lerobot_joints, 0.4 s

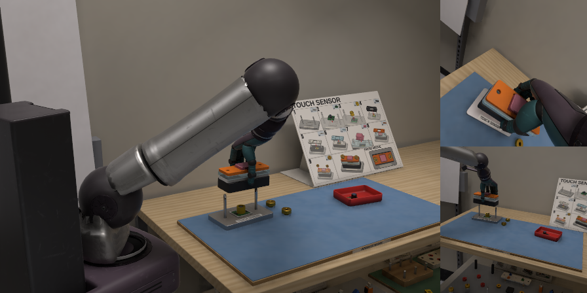R joints 50 55 73 93 -23 50 -57, 544 77 140, -1 0 -100, 27 96 0, 53, tips 19 12 126, 22 80 126, 3 80 127, -12 93 121, -28 94 107. Torso joints 687. Base. Camera -451 -729 571, 72 64 -26, 66 -75 -1
{"j1.pos": 50.0, "j2.pos": 55.3, "j3.pos": 73.4, "j4.pos": 93.1, "j5.pos": -23.1, "j6.pos": 50.0, "j7.pos": -56.8, "grip.pos": 55, "thumb_x.pos": 18.8, "thumb_y.pos": 12.2, "thumb_z.pos": 126.0, "index_x.pos": 22.2, "index_y.pos": 80.1, "index_z.pos": 126.5, "middle_x.pos": 3.3, "middle_y.pos": 79.9, "middle_z.pos": 127.1, "ring_x.pos": -12.4, "ring_y.pos": 92.9, "ring_z.pos": 121.3, "little_x.pos": -27.8, "little_y.pos": 94.3, "little_z.pos": 107.4, "t1.pos": 686.5, "forward.pos": 0.0, "left.pos": 0.0, "turn_left.pos": 0.0}

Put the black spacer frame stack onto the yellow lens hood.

{"j1.pos": 47.6, "j2.pos": 56.2, "j3.pos": 72.2, "j4.pos": 92.7, "j5.pos": -23.7, "j6.pos": 48.0, "j7.pos": -56.2, "grip.pos": 40, "thumb_x.pos": 19.1, "thumb_y.pos": 30.7, "thumb_z.pos": 124.1, "index_x.pos": 21.9, "index_y.pos": 69.2, "index_z.pos": 125.4, "middle_x.pos": 3.5, "middle_y.pos": 71.8, "middle_z.pos": 125.7, "ring_x.pos": -12.4, "ring_y.pos": 93.3, "ring_z.pos": 121.4, "little_x.pos": -27.8, "little_y.pos": 94.2, "little_z.pos": 107.5, "t1.pos": 686.7, "forward.pos": 0.0, "left.pos": 0.1, "turn_left.pos": 0.0}
